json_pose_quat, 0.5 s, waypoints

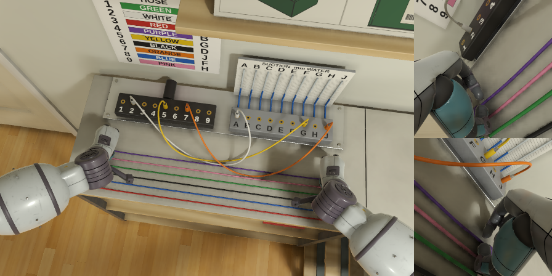R 800 -347 4, 2 -37 -93, 100 2 2, 2, tips 24 42 133, 27 75 135, 9 54 93. L 782 388 4, 0 38 -93, -100 -2 -1, 3, tips 24 -42 133, 27 -75 136, 8 -54 93. Base. Camera 478 -9 1094, 34 6 -94, 16 -99 -1
{"right": {"position": [0.800, -0.347, 0.004], "rotation": [0.141, 0.689, 0.700, -0.126], "gripper": 0.002, "thumb": [0.024, 0.042, 0.133], "index": [0.027, 0.075, 0.135], "middle": [0.009, 0.054, 0.093]}, "left": {"position": [0.782, 0.388, 0.004], "rotation": [0.137, -0.701, 0.686, 0.136], "gripper": 0.003, "thumb": [0.024, -0.042, 0.133], "index": [0.027, -0.075, 0.136], "middle": [0.008, -0.054, 0.093]}, "base": [0.000, 0.000, 0.000]}

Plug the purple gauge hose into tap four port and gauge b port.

{"right": {"position": [0.799, -0.347, 0.000], "gripper": 0.003, "thumb": [0.024, 0.041, 0.133]}, "left": {"position": [0.782, 0.388, 0.001], "rotation": [0.137, -0.701, 0.687, 0.136], "thumb": [0.024, -0.041, 0.134], "middle": [0.008, -0.054, 0.092]}}
